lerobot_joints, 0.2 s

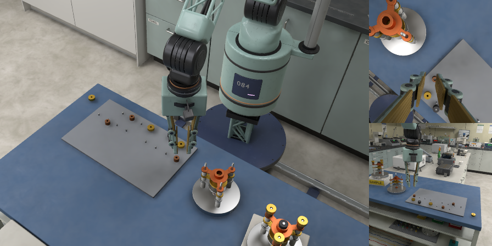R joints 7 30 103 1 47 -29, 767 -80 966, 0 2 -100, 36 -93 -1, 27. Torso joints 27. Base. Camera 1555 172 1939, -65 -21 -73, -34 94 4
{"j1.pos": 6.6, "j2.pos": 30.4, "j3.pos": 102.6, "j4.pos": 1.2, "j5.pos": 47.1, "j6.pos": -28.7, "grip.pos": 15, "t1.pos": 26.9, "forward.pos": 0.0, "left.pos": 0.0, "turn_left.pos": 0.0}

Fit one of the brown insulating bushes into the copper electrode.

{"j1.pos": 7.6, "j2.pos": 31.5, "j3.pos": 104.9, "j4.pos": -0.1, "j5.pos": 43.8, "j6.pos": -28.9, "grip.pos": 15, "t1.pos": 26.9, "forward.pos": 0.0, "left.pos": 0.1, "turn_left.pos": 0.0}
